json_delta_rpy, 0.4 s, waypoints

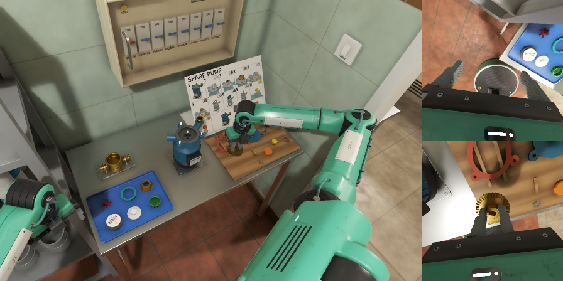R 447 -507 107, 1 0 -100, -50 -86 0, 23. L 608 156 205, 0 0 -100, 0 -100 0, 110. Base. Camera 155 158 996, 34 -54 -77, -78 -62 9

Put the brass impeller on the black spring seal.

{"right": {"position": {"x": 88.3, "y": 70.2, "z": 118.5}, "rotation": {"roll": -0.1, "pitch": 0.1, "yaw": 25.2}, "grip": 0.00}, "left": {"position": {"x": 0.0, "y": -0.1, "z": -0.1}}}
